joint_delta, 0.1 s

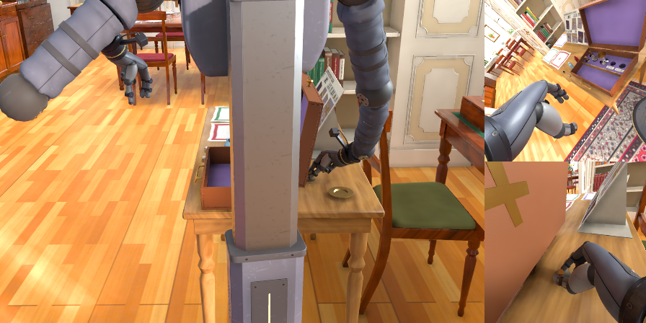R joints 19 23 -29 26 -43 38 111, 495 -275 29, 9 67 -73, 99 -11 2, 4, tips 15 32 124, 16 57 125, 7 45 63, -10 42 56, -22 42 51. L joints -27 46 16 144 53 -73 -1, 331 268 377, 0 0 -100, -86 51 0, 52, tips 15 -13 125, 23 -81 126, 6 -80 125, -10 -40 66, -22 -39 59. Torso joints 940. Base. Camera -1038 172 742, 91 -13 -39, -14 -99 -2

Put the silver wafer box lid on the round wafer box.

R501509504486505519492496t501512496i502490496m500500500r500500500l501499500 Lt500500500m500500500r500500500l500500500 B500500500
